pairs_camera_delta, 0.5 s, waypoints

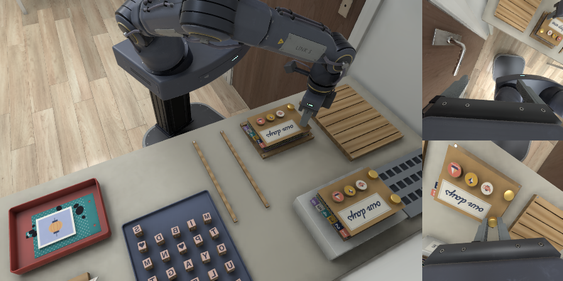R 272 -63 789, -1 60 80, 51 -69 52, 20. L 299 -526 774, -1 59 81, -70 57 -43, 110. Base. Camera 668, 1 -59 -81

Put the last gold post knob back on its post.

R: position x=+0 y=+2 z=+4 rotation rx=+0.6 ry=+0.1 rz=+0.3 grip=-8 | L: position x=+0 y=+0 z=+0 rotation rx=+0.0 ry=+0.0 rz=+0.0 | base forward=+0 left=+0 turn_left=+0.0
